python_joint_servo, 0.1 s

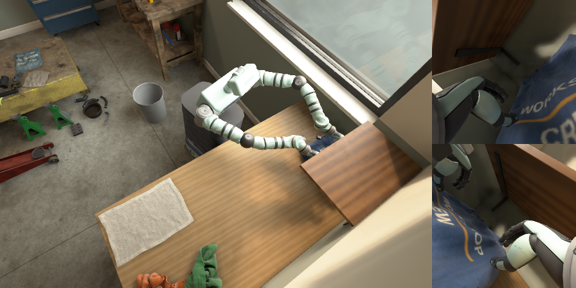R joints 112 15 -75 42 38 -50 85, 825 87 95, 58 11 -81, 80 14 59, 32, tips 13 17 104, 18 61 105, 3 62 105. L joints 124 53 -122 62 -155 35 -84, 862 286 95, 58 10 -81, -80 -15 -59, 33, tips 13 -16 104, 18 -62 105, 4 -62 105. Torso joints 84. Base. Camera 766 -777 1342, -33 36 -88, 70 71 3
right.servo_j([1.962, 0.270, -1.303, 0.737, 0.657, -0.868, 1.489])
right.gripper.move(0.032)
right.move_thumb(0.013, 0.017, 0.104)
right.move_index(0.018, 0.061, 0.105)
right.move_middle(0.003, 0.062, 0.105)
left.servo_j([2.171, 0.929, -2.134, 1.086, -2.714, 0.609, -1.472])
left.gripper.move(0.033)
left.move_thumb(0.013, -0.016, 0.104)
left.move_index(0.018, -0.062, 0.105)
left.move_middle(0.004, -0.062, 0.105)
torso.move(0.084)
base.move(0.000, 0.000, 0.000)

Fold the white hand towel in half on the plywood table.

right.servo_j([1.962, 0.261, -1.305, 0.716, 0.659, -0.853, 1.479])
left.servo_j([2.164, 0.920, -2.134, 1.070, -2.704, 0.601, -1.476])
base.move(-0.055, 0.008, 0.002)
